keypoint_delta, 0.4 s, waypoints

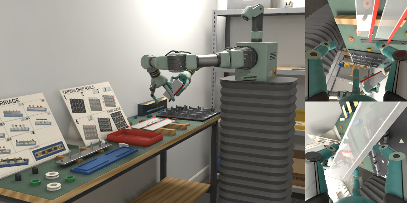R 157 343 2627, -54 64 -54, 80 60 -8, 92, tips 0 -56 147, 45 27 147, -46 27 147. L 80 340 2267, 41 87 28, -91 41 6, 106, tips 0 61 146, 53 -31 147, -53 -31 147. Base. Camera 505, 0 16 99, 100 0 0

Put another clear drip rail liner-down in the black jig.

R464496480560616594563525560t500503500i498497500m502497500 L501544436416489479425573389t500500500i500500500m500500500 B500500500
